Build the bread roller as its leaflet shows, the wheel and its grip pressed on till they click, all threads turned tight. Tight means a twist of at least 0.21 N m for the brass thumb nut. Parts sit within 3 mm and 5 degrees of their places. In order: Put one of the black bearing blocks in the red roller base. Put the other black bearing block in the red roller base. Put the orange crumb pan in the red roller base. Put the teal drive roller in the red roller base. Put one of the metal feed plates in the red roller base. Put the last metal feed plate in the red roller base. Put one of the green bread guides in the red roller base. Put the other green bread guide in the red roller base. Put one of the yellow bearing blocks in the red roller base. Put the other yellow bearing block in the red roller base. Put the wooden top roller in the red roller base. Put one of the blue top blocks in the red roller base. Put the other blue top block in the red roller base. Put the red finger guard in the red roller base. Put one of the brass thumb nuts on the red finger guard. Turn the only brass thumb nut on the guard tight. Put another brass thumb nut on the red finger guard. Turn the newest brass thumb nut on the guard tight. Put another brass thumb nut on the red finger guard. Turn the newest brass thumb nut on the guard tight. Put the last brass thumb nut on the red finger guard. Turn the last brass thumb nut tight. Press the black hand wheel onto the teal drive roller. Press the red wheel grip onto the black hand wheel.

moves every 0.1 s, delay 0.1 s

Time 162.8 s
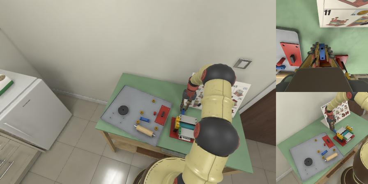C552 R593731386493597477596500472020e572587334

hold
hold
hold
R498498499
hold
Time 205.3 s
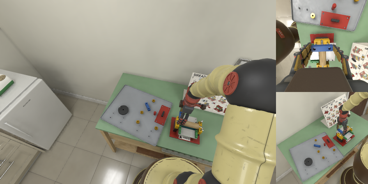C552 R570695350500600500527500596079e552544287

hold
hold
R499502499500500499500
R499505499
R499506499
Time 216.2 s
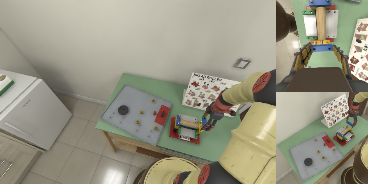C552 R607695340500600500527500596079e567546285

hold
R497499499
hold
R497498499
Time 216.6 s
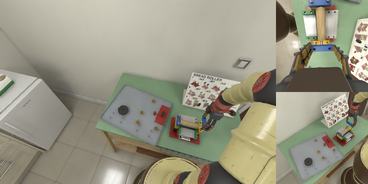C552 R607695340500600500527500596079e567546285

hold
hold
hold
R499502498501501500500
R499505498501501499500
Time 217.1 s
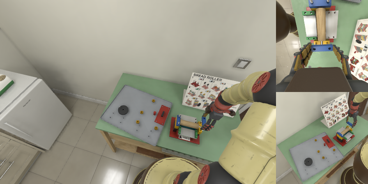C552 R607696340500600500528500596079e567546285

R498506497
R498504498
R499504499501500500500
R499506499
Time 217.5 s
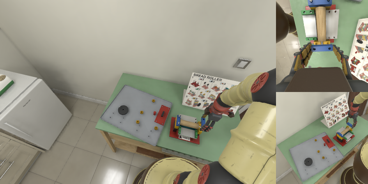C552 R606698340501600501528499596079e568547286

R499513499
R499518499
R499514499
hold
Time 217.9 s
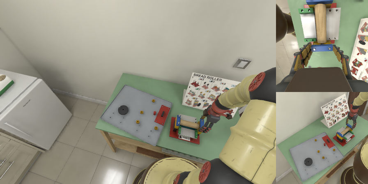C552 R606705340500600501528499596079e570550289

hold
R499498498
hold
R500501499
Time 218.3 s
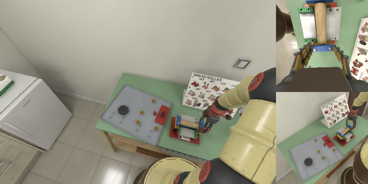C552 R606705340500600501528499596079e570550289

R500504499
R499507499500500500510
R499507499
R499505499
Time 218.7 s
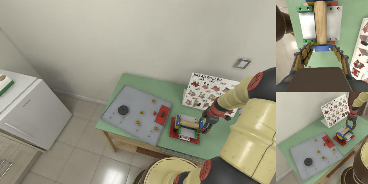C552 R606708340500600501528499596079e571552291

hold
hold
hold
hold
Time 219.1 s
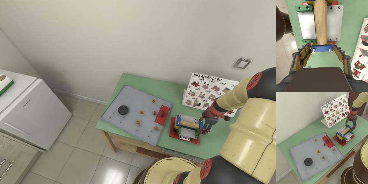C552 R606709340500600501528499596089e572552291

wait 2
R499490499
R499479499
R497465500500501500500
R494458501500504500460
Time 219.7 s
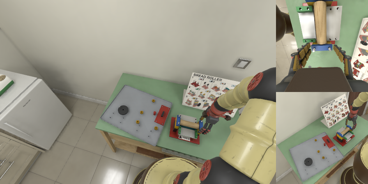C552 R606704339500600501528499596089e569549287

R487464507500509500460
R480477512499515500460
R475490515499519500500
R474496517500520500500
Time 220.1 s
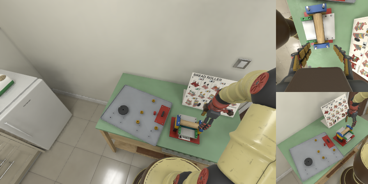C552 R601692344501600501543499591087e563544285

R474499516500519501460
R474498515501519501460
R474498514501520501460
R474498514501520500468
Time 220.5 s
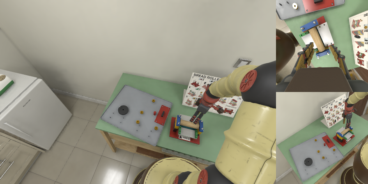C552 R591692350501600500566499575055e559544286

R475499515500520501500
R475499516500519501500
R475500516500519501500
R475501515500520500500
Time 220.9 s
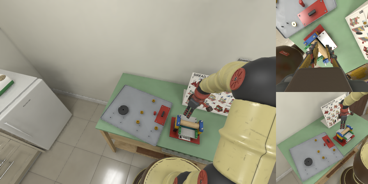C552 R581692357501600500584499555028e556545290

R476503514500520500500
R476504513501520501500
R477506513501520501500
R478508513501520501500
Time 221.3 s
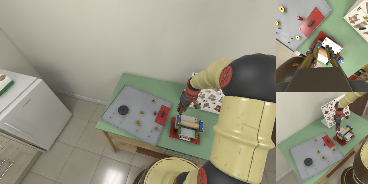C552 R571694363501600500596499529028e553547295

R479510513500519500500
R479512513500519500500
R479514513501520501500
R480515512501520501500
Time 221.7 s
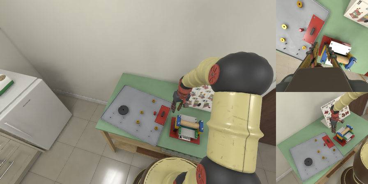C552 R563698369501600499600499502028e550551301

R480516511501520501500
R480516511501519500500
R481519511501519500500
R482521511500519500500
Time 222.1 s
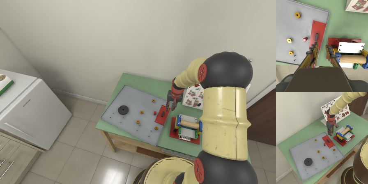C552 R555706374501600500597499475028e547556308

R485531509500516501500
R488538507501512501500
R494539502501507501500
R498531501
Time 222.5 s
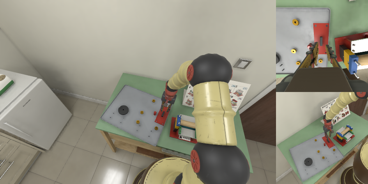C552 R549719378500600499589500455028e545565318

R501521499
R501512498
hold
hold
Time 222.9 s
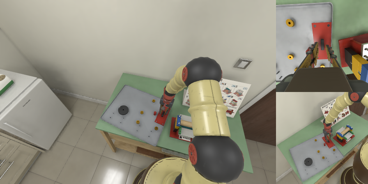C552 R549728378500600500589500454028e545569321

hold
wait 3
R501499499
R502499499
hold
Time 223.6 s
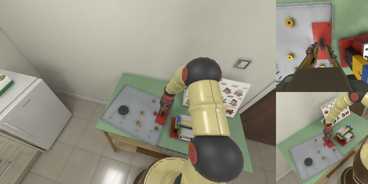C552 R549728378500600500589500454028e546569321

hold
hold
R501506500
R502514501500500499472
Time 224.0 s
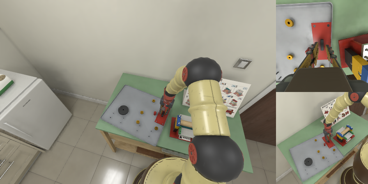C552 R549728378500600500589500454028e546570322

R502518500
R501513500
R500507498
hold
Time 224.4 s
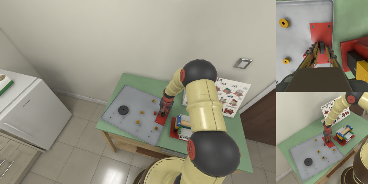C552 R550735378501600500589499454025e546574325

hold
hold
hold
hold
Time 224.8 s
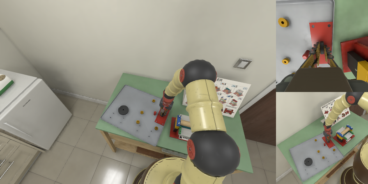C552 R549735378501600500589500454013e546574325

hold
R501489500
R501479499
R501463499
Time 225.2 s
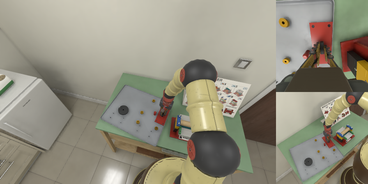C552 R550731378501600500589500454013e546572323

R501453498
R501443500
R501439499499501500500
R503439497499503500500
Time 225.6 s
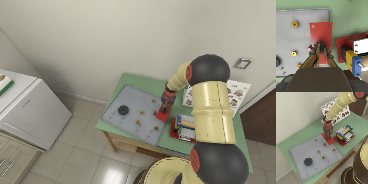C552 R550711378501600500589500454013e545559312

R506442495500506500500
R512454489499512501500
R518467485499517501500
R521481482499520500500
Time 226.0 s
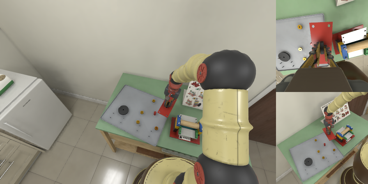C552 R554693374500600500581500441013e547549300

R522487483500520499500
R521492482500520500500
R521493482500520500500
R520495481499521500500
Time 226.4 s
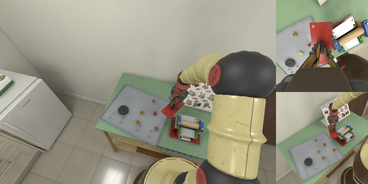C552 R562690367500600500562501421013e549546294

R520495482500521499500
R520496482500521500500
R521494482500520500500
R521494482499520500500
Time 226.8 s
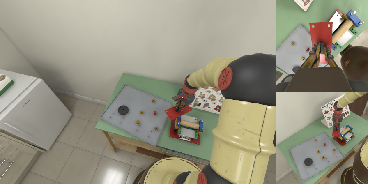C552 R570689361499600500536501407013e552544289

R521495482499520499500
R520495482500520499500
R520495481500520499500
R520495482500520500500
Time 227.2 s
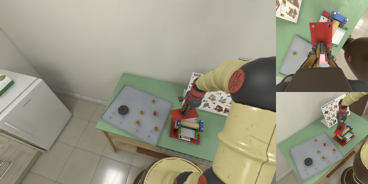C552 R578687354500600500509500400013e554542284

R520495482500520500500
R520496482499521500500
R519498482499520499500
R514506487500515499500
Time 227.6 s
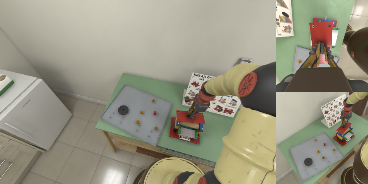C552 R586687347499600500480500402013e556541281

R508515492500508499500
R503517496500503500500
R501511499500501500500
R499504499
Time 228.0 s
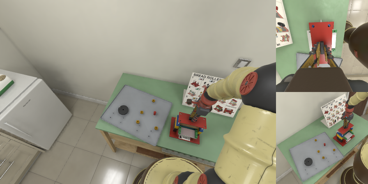C552 R588693345499600500472500404013e559544284

hold
hold
hold
hold
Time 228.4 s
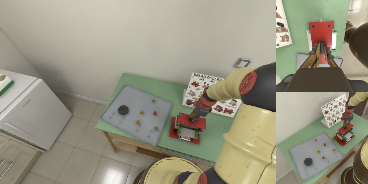C552 R588693345500600500472500404013e559544284

R500498499
R500499499
R499501499
R498505500
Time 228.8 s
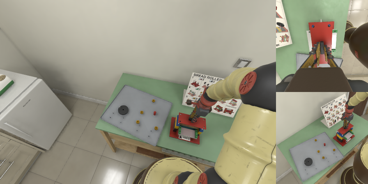C552 R588694345500600500472500404013e559544285

R498506500
R499508499
R499512499
R499516499
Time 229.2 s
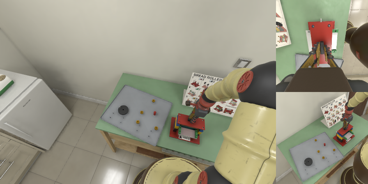C552 R588698345500600500472500404013e560546287

R499512499
hold
hold
hold
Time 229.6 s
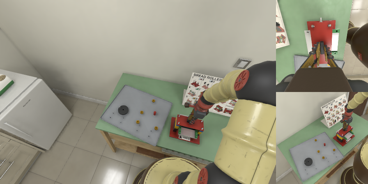C552 R588702345500600500472500404013e561548290

R500499498500500500510
Re499505501
hold
hold
hold
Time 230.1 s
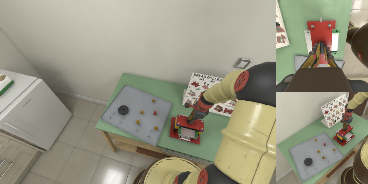C552 R588702345500600500472500404016e561548289

hold
hold
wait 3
R498499499
hold
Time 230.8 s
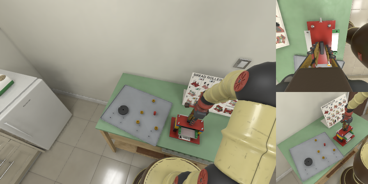C552 R588702345500600500472500404023e561548289

hold
hold
R500489499
R498479499500499500518
R491469501500495500500
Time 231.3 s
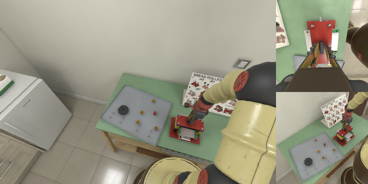C552 R588700345500600500472500404023e560546287

R481469501500489500500
R473477504500484500500
R468489504500481500500
R466497504499480500500
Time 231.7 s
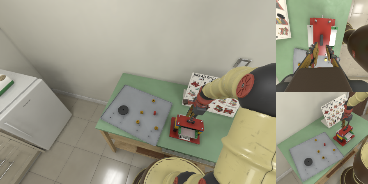C552 R580690347500600500489500401036e554542282

R466499505500480500500
R467499505500480501500
R467500504500479501500
R468502504500479501500
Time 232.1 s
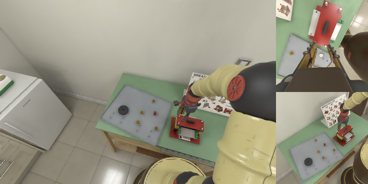C552 R567690349501600500517499401041e549542282

R468504504500479501500
R469506504500480501500
R469507504500480501500
R470509504501480501500
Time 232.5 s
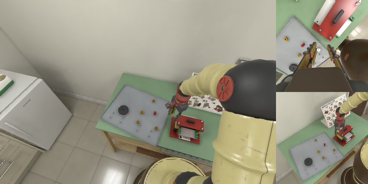C552 R554692351501600499544499410041e545543285

R471511504501480501500
R471513504500480501500
R471514504500479501500
R471515504500479501500
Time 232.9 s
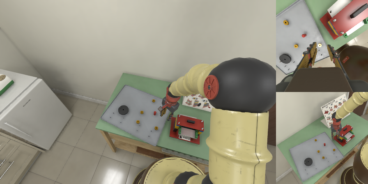C552 R542697354501600499567499426041e541546290

R472516503500480501500
R472515504501480501500
R472515504501480502500
R472515504500479501500
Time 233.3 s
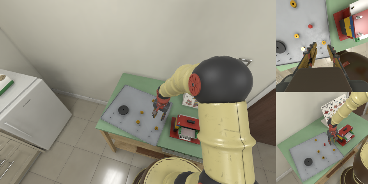C552 R530704355501600500586499448041e535549296

R472515504500479501500
R472515504501480501500
R472515503501480501500
R472515503500480501500
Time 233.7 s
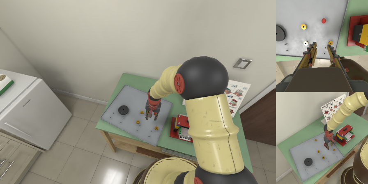C552 R518710357501600500597499475041e529554301

R472514504500479501500
R472515505500480501500
R472515504500480501500
R472515504500480501500
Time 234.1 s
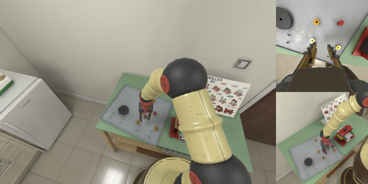C552 R507717360501600500600499503041e522560307

R474516503501481501500
R482521502501486501500
R490524501501492501500
R497520500500497501500
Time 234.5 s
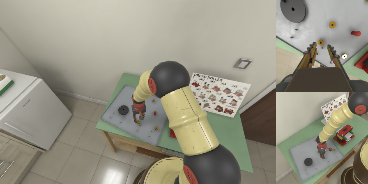C552 R498725361501600500597499526041e516566312

R500512499
R501504499
hold
hold
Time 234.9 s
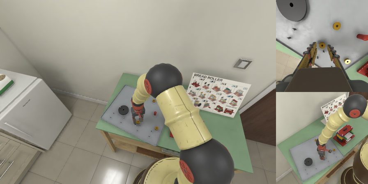C552 R497730361500600500596500527041e515569314

hold
hold
R502498500
R503498500
hold
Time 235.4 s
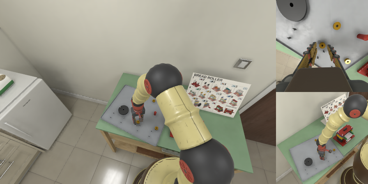C552 R497730361500600500596500527041e516569314

hold
hold
R500504500
R500510500500501500460
